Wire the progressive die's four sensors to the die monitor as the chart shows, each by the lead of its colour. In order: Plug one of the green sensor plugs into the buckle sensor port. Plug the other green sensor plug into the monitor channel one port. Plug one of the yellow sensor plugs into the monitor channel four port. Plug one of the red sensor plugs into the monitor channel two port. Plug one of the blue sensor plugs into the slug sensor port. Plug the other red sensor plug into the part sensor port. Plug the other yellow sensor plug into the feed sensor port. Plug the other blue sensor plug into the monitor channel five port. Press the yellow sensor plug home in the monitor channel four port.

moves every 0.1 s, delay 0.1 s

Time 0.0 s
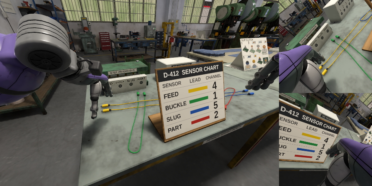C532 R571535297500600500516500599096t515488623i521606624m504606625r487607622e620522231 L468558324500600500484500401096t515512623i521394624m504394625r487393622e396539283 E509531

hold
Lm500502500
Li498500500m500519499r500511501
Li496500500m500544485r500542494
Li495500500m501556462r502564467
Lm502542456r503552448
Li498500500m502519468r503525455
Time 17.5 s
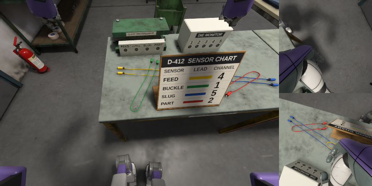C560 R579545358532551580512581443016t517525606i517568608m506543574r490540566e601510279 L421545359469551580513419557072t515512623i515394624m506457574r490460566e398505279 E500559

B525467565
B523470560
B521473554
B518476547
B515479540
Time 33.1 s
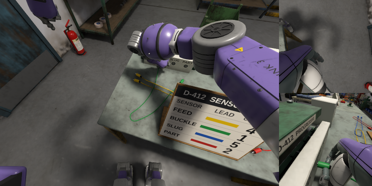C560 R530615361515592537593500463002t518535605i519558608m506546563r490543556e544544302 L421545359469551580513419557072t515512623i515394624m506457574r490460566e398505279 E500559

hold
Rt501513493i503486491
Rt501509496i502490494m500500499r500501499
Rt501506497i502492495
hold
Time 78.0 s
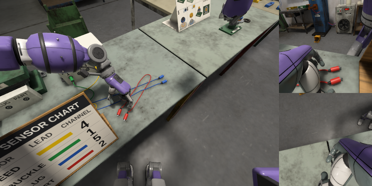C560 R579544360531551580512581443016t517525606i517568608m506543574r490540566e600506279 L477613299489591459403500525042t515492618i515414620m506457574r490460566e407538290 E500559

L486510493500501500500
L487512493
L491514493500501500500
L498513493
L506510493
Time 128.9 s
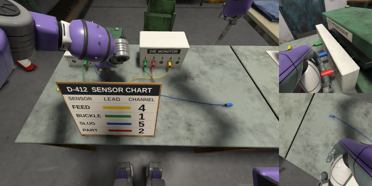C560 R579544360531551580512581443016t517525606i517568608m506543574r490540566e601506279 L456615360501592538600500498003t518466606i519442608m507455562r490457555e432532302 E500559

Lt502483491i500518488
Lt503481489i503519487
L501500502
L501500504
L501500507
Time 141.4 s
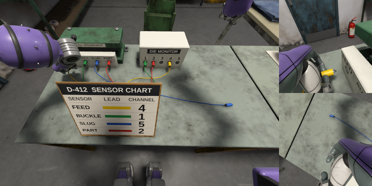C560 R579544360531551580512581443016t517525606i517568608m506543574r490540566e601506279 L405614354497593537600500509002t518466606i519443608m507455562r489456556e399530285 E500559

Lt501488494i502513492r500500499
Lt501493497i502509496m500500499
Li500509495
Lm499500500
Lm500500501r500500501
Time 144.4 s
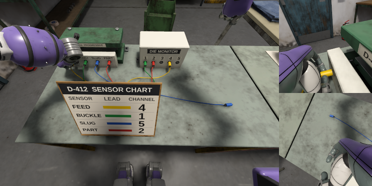C560 R579544360531551580512581443016t517525606i517568608m506543574r490540566e600506279 L405615364499591542600500504002t515465605i518443607m507454562r489456556e403533288 E500559

L502499510
hold
hold
L501499507
L501499505
L501500503
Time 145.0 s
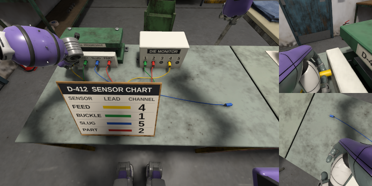C560 R579544360531551580512581443016t517525606i517568608m506543574r490540566e601506279 L405615364499591542600500504002t514465605i518442607m507454562r489456556e403533288 E500559

L501500501
L500500499
L500500498
hold
Lt503486492i503515491
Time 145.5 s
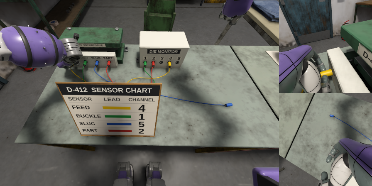C560 R579544360531551580512581443016t517525606i517568608m506543574r490540566e601506279 L405615363499590543600499504002t516465606i518443608m507454562r489456556e402533287 E500559

Lt502491495i502511494m500500499r500500499
Lt502492496i502510495
Lt501495498i501507497
Lt501498499i501503499m500500501r500500501
Lt500500499i500500499m500500501r500500501
Lt500501499i500499499
Lt500502500i500499499
Lt500503500i500498499
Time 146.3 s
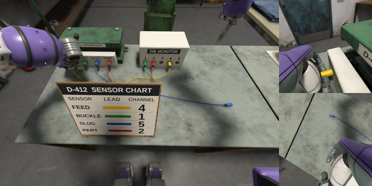C560 R579544360531551580512581443016t517525606i517568608m506543574r490540566e600506279 L405615363499591542600500504005t516467606i518440608m507454563r489456556e402533287 E500559

Lt500506501i500494500m500501502r500501501
Lt500508500i499492500m500501505r500501505
Lt501504500i499495500m500501506
Lt501500500m500500506r501501505
R500501499 L500498499m499500506r501501505
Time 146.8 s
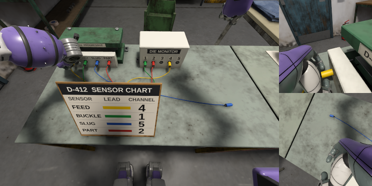C560 R579544360531551580512581443016t517525606i517568608m506543574r490540566e601506279 L405615363499591542600500504015t517475606i517433608m507456568r489458560e402533287 E500559

R502508492498500500500 L500489495m499501505
R505516483495500499500 L500479490500499500500t500501500i500498500r500501504
R509524473492501498500 L502474485501495496500r500501502
R510529467488501498500 L502474482501490493500m500500501e488484489
R511532465486501498500 L502480483502487491500
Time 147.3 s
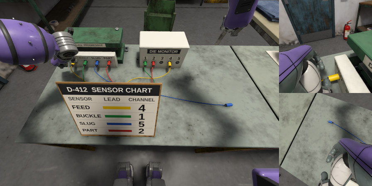C560 R582553351533557575514576436016t517525606i517568608m506543574r490540566e604508276 L406606358500590543600496509015t517474606i517431607m506457574r490459566e398528283 E500559

R511534464485501498500 L503486485502485490500
R511534463485501498500 L503489486503484489500
R512533464485501498500e509510491 L503490486503485489500
R512533464484501498500e507509492 L503489486504486490500
R511534464484501498500e507511494 L503488487505485490500
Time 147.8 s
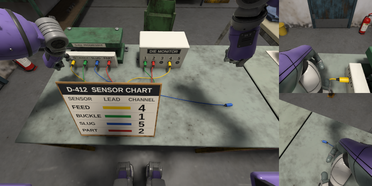C560 R588571330536574556515555418016t517525606i517568608m506543574r490540566e610514271 L407598350504587549591476535015t517474606i517431608m506457574r490460566e392524278 E500559

R511535463484501498500e507512493 L503487487505484490500
R511533465485502498500 L505484489505485491500
R511535464484502499500 L506481490506485492500
R511537466483501499500 L507479491506485492500
R510535473483501499500 L508475494507485492500
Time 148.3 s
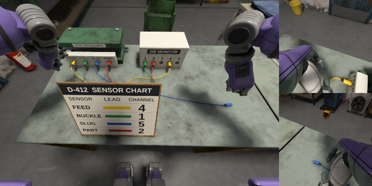C560 R594591310539586532514528405016t517525606i517568608m506544574r490541566e613522267 L410590344503580559572457555015t517474606i517431608m506457574r490460566e387523272 E500559

R509537478483502498500 L508472495508485492500
R510534489486502499500 L510468497508485493500
R511529497490501499500 L511466499508485493500
R510524501493500500500 L512464501509485494500
R508519502496500500500 L512463504509485494500
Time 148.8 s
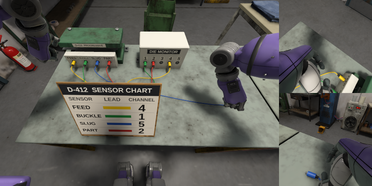C560 R600609301542590508512503401016t517525606i517568608m506544574r490541566e611530272 L415572342495570571547439564015t517474606i517431608m506457574r490460566e386519268 E500559

R505511501498500500500 L513463509509485495500e509484508
Re499498502 L512466514509485496500
L512467522510485496500
L511469530510485496500
L510473533509486497500
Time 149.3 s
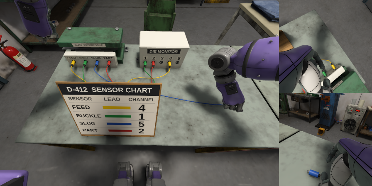C560 R601613301542591505512500401016t517525606i517568608m506544574r490541566e609531274 L421552350479558579523425562015t517474606i517431608m506457574r490460566e391512273 E500559

L508479529508489498500
L505487518
hold
hold
hold
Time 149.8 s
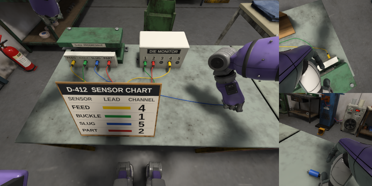C560 R601613301542591505512500401016t517525606i517568608m506544574r490541566e609531274 L423544360470552580513419557015t517474606i517431608m506457574r490460566e399508281 E500559

hold
hold
L500500500
R501500500
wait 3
R503507501 L500500500500499500500
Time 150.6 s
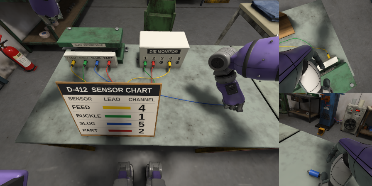C560 R602613301542591505512500401016t517525606i517568608m506544574r490541566e609531274 L423544360470552580513419557015t517474606i517431608m506457574r490460566e399508281 E500559

R507515501500501500500
R509520501
R508520502
R507517501
R506514501
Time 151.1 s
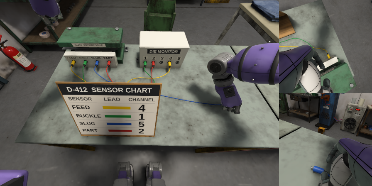C560 R605620302542591504511500401016t517525606i517568608m506544574r490541566e608535275 L423544360470552580513419557015t517474606i517431608m506457574r490460566e399508281 E500559

R505511500
R504508500
R502505500
hold
hold
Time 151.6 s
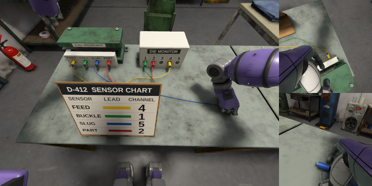C560 R607626302542591505511500401016t517526606i517568607m506544574r490541566e607538276 L423544360470552580513419557015t517474606i517431608m506457574r490460566e399508281 E500559

R501501500t500502501i500498501
Rt500504501i500495501
Ri500495500
Rt500504500i500495500
Ri501495500
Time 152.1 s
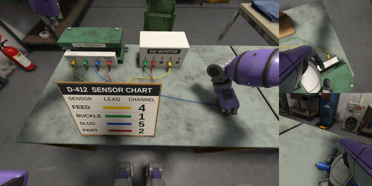C560 R607625302542591505512500401010t518529607i518564608m506543574r490541566e607537276 L423544360470552580513419557015t517474606i517431608m506457574r490460566e399508281 E500559

Ri501495500
Rt500502500i501495500
Rt499503500i500495500
Rt499502500i499500500
Rt500506497i501494496m500500499r500500499
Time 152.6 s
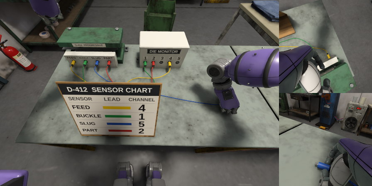C560 R607625302542591505511500401005t518531606i518558608m506543574r490541566e607537276 L423544360470552580513419557015t517474606i517431608m506457574r490460566e399508281 E500559

Rt501514493i503488492m500500497r500500497
Rt502518490i504482489
Rt502515492i502484490m500500497r500500497
Rt502513494i500486493m500500497r500500497
Rt501509496i501490495m500500497
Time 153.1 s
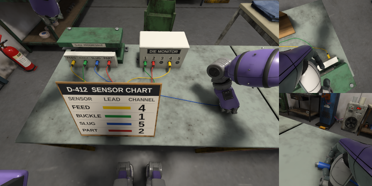C560 R607626302542591505511500401002t518534605i519557607m506544570r490541562e607538276 L423544360470552580513419557015t517474606i517431608m506457574r490460566e399508281 E500559

Rt500507497i501491496m500500497r500500497
Rt500510496i502489495m500500497r500501497
R500499500t501513493i503487492m500500497
R500490500t501515492i503485491m500500497r500501498
R499480501t502514492m500500497r500501498
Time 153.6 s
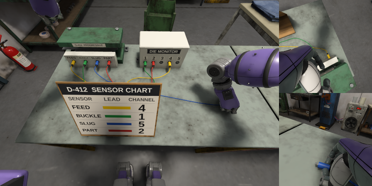C560 R607625302542591505512500401002t518534606i518557608m507544565r490542558e607537276 L423544360470552580513419557015t517474606i517431608m506457574r490460566e399508281 E500559

R492474505501495500500t501509495i502489494r500501498
R485474510503490500500t501507496i501491495m500501498
R479482515504485500500r500501499
R476492517503483500500e491492511
R474497519503482501500e488494514
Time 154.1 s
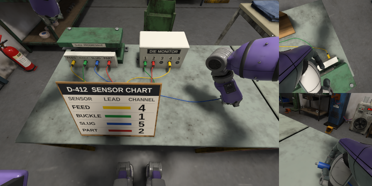C560 R599614309539590518532505405003t518534606i518558608m507545562r490543555e607531277 L423544360470552580513419557015t517474606i517431608m506457574r490460566e399508281 E500559

R474497519504482502500t500508496i502490494e489495512
R474497518504481502500t501507496i502490495
R474497519504481502500
R474498519503481502500
R475497519503482502500
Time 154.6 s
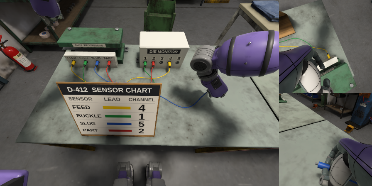C560 R586612319528590534559512420003t518534606i518558608m507545562r490543555e602530282 L423545360470552580513419557015t517474606i517431608m506457574r490460566e399508281 E500559

R475497519504481503500
R475497519503481504500t500507497
R475497519503481503500
R475497520503481503500
R475497520502482504500
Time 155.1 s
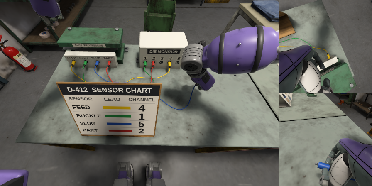C560 R570611331507588547584520450003t518534606i518558608m507545562r490543555e596528287 L423545360470552580513419557015t517474606i517431608m506457574r490460566e399508281 E500559

R476497519502482504500e494494505
R476497519502481504500e492494506
R476497520502481504500
R479500523501483504500t500508496i502489494
R483505526501484504500
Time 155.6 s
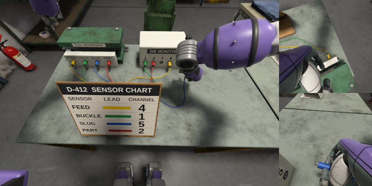C560 R556609342484587547594527482003t518534606i518558608m507545562r490543555e593526290 L423544360470552580513419557015t517474606i517431608m506457574r490460566e399508281 E500559

R490509525501487503500t501510495i503488493
R497511522501491502500t501512493i503486491
R500511518500495502500t502514492i502484489
R501509513500497501500t503516491i498484489
R501505507501498500500i501484490
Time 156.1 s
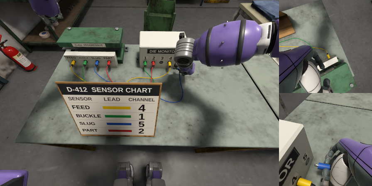C560 R553614352474586544595531496002t516534606i520557607m507545562r490543555e590528291 L423544360470552580513419557015t517474606i517431608m506457574r490460566e399508281 E500559

Rt503511494i502488493m500501500
R500500500t502507496i501491496
hold
Ri501491495
hold
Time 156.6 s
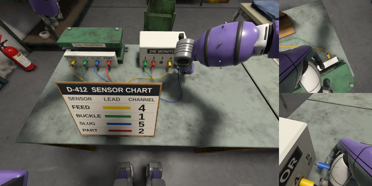C560 R553615354474585545595531497003t518533606i518557608m507546562r490543555e590529292 L423544360470552580513419557015t517474606i517431608m506457574r490460566e399508281 E500559

hold
R500500502498501501500
R501499505497501501500
R501499506497502500500
R500499506497502500500
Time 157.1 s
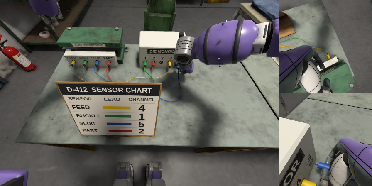C560 R553615355473586543595531495003t518533606i518557608m507546562r490543555e589529292 L423544360470552580513419557015t517474606i517431608m506457574r490460566e399508281 E500559

R500499505
R501500504499500500500
R500500503
R500500504
R500500504
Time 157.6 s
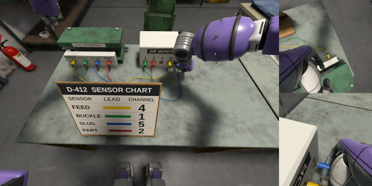C560 R553614357474588541595531493003t518534606i518557608m507546562r490543555e587529293 L423544360470552580513419557015t517474606i517431608m506457574r490460566e399508281 E500559

R500500504t501509495i502490494
Rt501511495i502488493
Rt502513494i503486492
Rt502514492i503485490
R500500502t503516491i504483489
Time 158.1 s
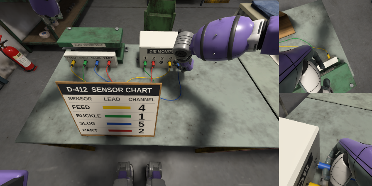C560 R553614358474588541595531493003t517534606i518557608m507546562r490543555e587530294 L423544360470552580513419557015t517474606i517431608m506457574r490460566e399508281 E500559

Rt503518490i504482488
R500500505
R499499508500501500500
R499499510
R499499512
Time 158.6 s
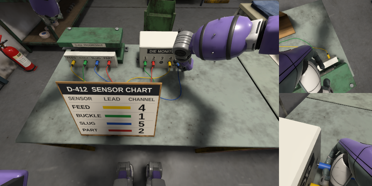C560 R553615359475588541595531492002t516534606i518557607m507546562r490543555e586530294 L423544360470551580513419557015t517474606i517431608m506457574r490460566e399508282 E500559

R498498513
R498498513501501500500
hold
hold
hold
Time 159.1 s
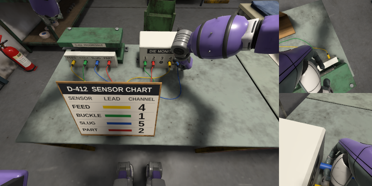C560 R553615361475588541595531491002t514535605i518558607m507546562r490543555e584531295 L423544360470551580513419557015t517474606i517431608m506457574r490460566e399508282 E500559

R499499508
R499499506
R499500503500499500500
R499500501
R499500500
R499501499
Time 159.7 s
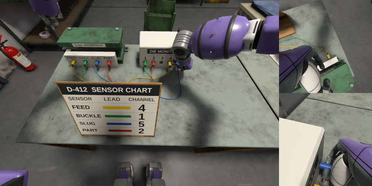C560 R553615360475587542595531491002t515534605i518557607m507546562r490543555e585531294 L423544360470552580513419557015t517474606i517431608m506457574r490460566e399508281 E500559

R499501499
hold
Rt503518489
hold
Rt502514493i503486492
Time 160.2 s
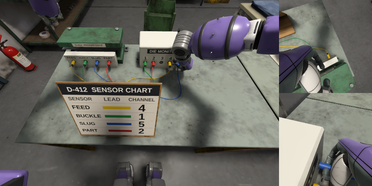C560 R553615360475587541595531492002t516534606i519557607m507546562r490543555e585530294 L423544360470552580513419557015t517474606i517431608m506457574r490460566e399508281 E500559

R500500499t501505498i501495498
Rt500499500i501500500
Rt500498500i500501500
Rt501497500i500501499
Rt500497500i499501499
Rt500495500i499506499m500499502r500499502
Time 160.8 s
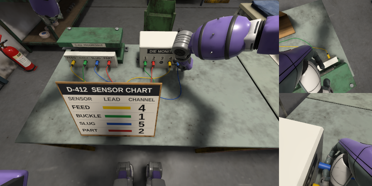C560 R553615360475588541595531492006t516532606i519560608m507546562r490543555e585530294 L423544360470552580513419557015t517474606i517431608m506457574r490460566e399508281 E500559

Rt500494501i498508500m500498506r500499505
Rt501497500i499506500m500498507r500499506
Rm500499507r500499505
R501498500t501501500m500500506r500499505
R503490495r500499504e505490497
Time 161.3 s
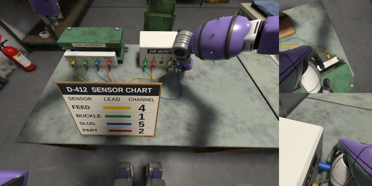C560 R553615360475588541595531492014t517526606i517567607m507543569r490542561e585530294 L423544360470552580513419557015t517474606i517431608m506457574r490460566e399508281 E500559

R506479489500501501500t500499500i500502500m500500503r500499503
R509472481501505503500t500498500r500499502
R510470474501510504500i500501500
R510471472502514506500
R509475473502516507500
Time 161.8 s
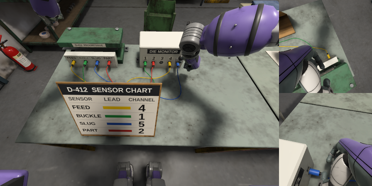C560 R557604352475586545593535485016t517525606i517569607m507543574r490540566e594523289 L423545360470552580513419557015t517474606i517431608m506457574r490460566e399508281 E500559

R509476477503516507500
R510474481503517508500
R511472486504517508500
R511471489504517507500e513489484
R511470492504517506500e510488486
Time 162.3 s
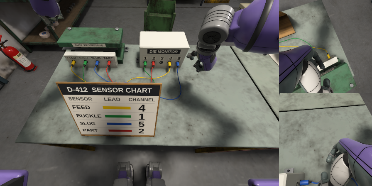C560 R562589341479579557578549461016t517525606i517569607m507543574r490540566e605519278 L423545360470552580513419557015t517474606i517431608m506457574r490460566e399508281 E500559

R512469495505517506500
R512468498505517505500
R512469500505516505500
R511468503506516505500
R511470505507517505500
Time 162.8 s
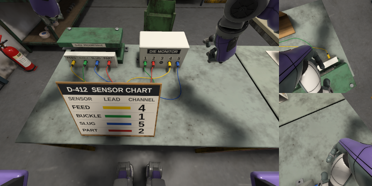C560 R569571339491571569557561445016t517525606i517569607m507543574r490540566e610514271 L423545360470552580513419557015t517474606i517431608m506457574r490460566e399508281 E500559

R511472508507517504500
R510473512507517503500e496488501
R509475516507517503500
R508477520507516503500
R507479524508516503500
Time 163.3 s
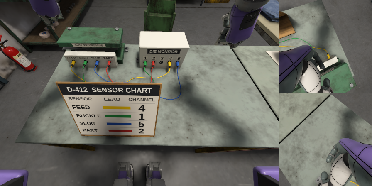C560 R576556344510561578533572439016t517525606i517569607m507543574r490540566e609509270 L423544360470552580513419557015t517474606i517431608m506457574r490460566e399508281 E500559

R506480527508517502500
R505483525507515501500
R504486521506512501500
R503492512504507500500
hold
